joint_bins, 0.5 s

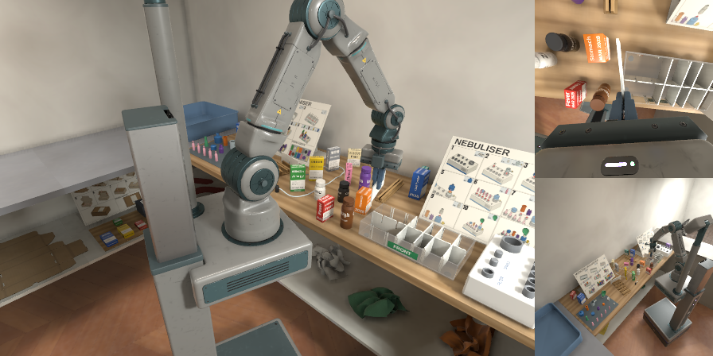R joints -7 23 -8 120 5 37 -35, 485 4 962, 0 0 -100, 52 -85 0, 2. Torso joints 555. Base. Camera -185 -644 1450, 37 81 -46, 91 -42 -2

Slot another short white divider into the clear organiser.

159 152 123 121 142 112 118 0 128 128 128 128
